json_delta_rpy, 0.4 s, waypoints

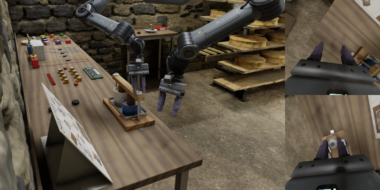R 320 57 194, 17 24 -96, 83 -56 0, 31. L 386 260 184, 32 1 -95, 3 -100 0, 57. Base. Camera 1142 736 653, -71 -57 -41, -63 78 1

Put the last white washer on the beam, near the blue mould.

{"right": {"position": {"x": 0.1, "y": 0.2, "z": -5.7}, "grip": 0.47}, "left": {"position": {"x": -0.1, "y": 0.1, "z": 0.0}}}
